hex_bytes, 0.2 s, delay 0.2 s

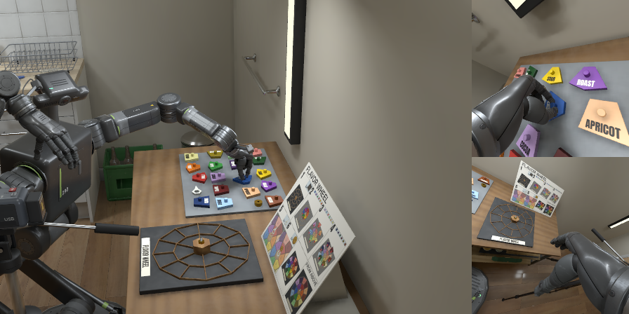R -482 604 1271, -1 100 1, 96 1 -28, 96, tips 15 -12 123, 21 106 124, 4 106 125, -13 107 122, -28 104 102. L 23 958 1845, 0 100 0, -60 0 -80, 2, tips 15 -34 124, 17 -57 125, 6 -44 71, -9 -40 64, -21 -39 57. Base. Camera 997, -1 43 90, 100 1 0

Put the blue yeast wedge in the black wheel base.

8058007FF80080080000080080080080080080080080080080080080080080080084B9536A37F07EE7C4FFF8008008008008008008017FF7E78058027DD7F88017EB800800800
